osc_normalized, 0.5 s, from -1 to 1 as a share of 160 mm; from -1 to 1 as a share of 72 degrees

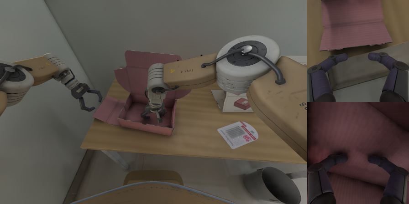R 423 0 1, 13 5 -99, -23 97 2, 41, tips 0 -29 129, 0 29 130. L 487 324 27, -18 -51 -84, -96 29 2, 42, tips 0 29 130, 0 -29 130. Base. Head 0 49. Camera 103 2 503, 65 0 -76, 0 -100 0

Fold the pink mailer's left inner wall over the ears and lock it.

[-0.002, 0.001, 0.001, 0.000, 0.000, 0.000, 0.27, 0.000, -0.008, 0.009, 0.000, 0.004, 0.007, -0.030, -0.136, -0.137, -0.139, 0.052, 0.006, 0.33, 0.000, 0.000, 0.000, 0.000, 0.000, 0.000, 0.000, 0.000, 0.000, 0.000, 0.000]
